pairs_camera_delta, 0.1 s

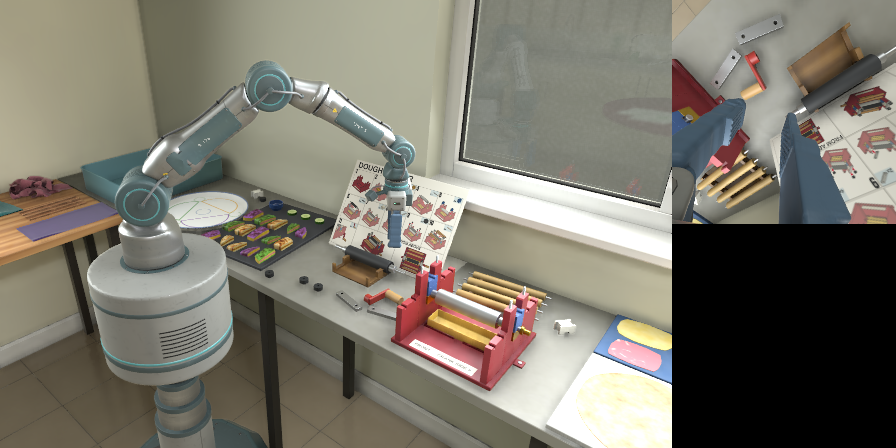R 162 34 1487, 0 91 42, 4 -42 90, 48. Base. Camera 838, 0 -90 -43

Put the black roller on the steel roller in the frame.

position x=-17 y=-1 z=+51 rotation rx=+0.5 ry=+12.8 rz=+6.2 | base forward=+0 left=+0 turn_left=+0.0
